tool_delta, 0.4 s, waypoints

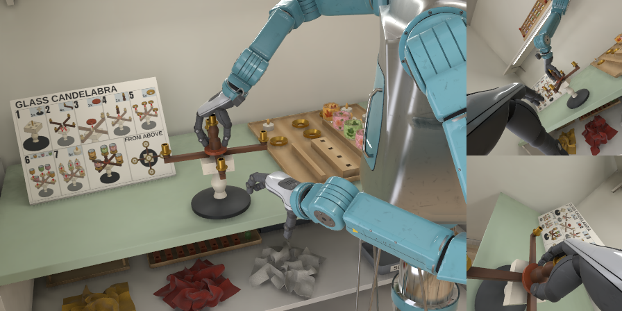R -91 577 1276, 1 100 1, -92 0 38, 34, tips 14 22 124, 24 71 126, 6 71 125. L 30 590 949, -31 84 44, 49 54 -68, 96, tips 15 12 123, 21 -106 124, 4 -106 125. Base. Camera 763, -3 44 90, 100 8 0

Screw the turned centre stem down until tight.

R500501499499501430487t500507500i499495499m501493500 L500500500 B500500500
